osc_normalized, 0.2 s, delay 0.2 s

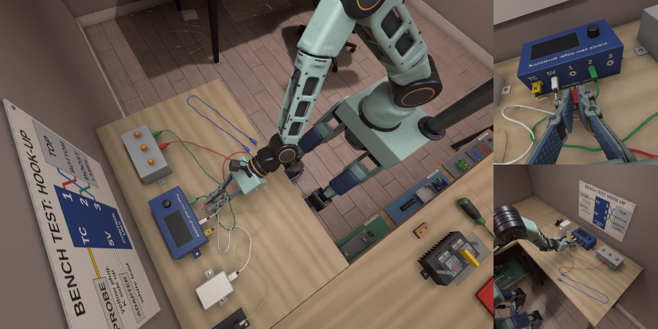R 653 -51 56, 81 -3 -59, -4 -100 0, 10. Camera 682 101 744, -26 -28 -93, -84 54 7

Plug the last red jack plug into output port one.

[0.001, 0.001, -0.002, 0.000, 0.000, 0.000, 1.00]
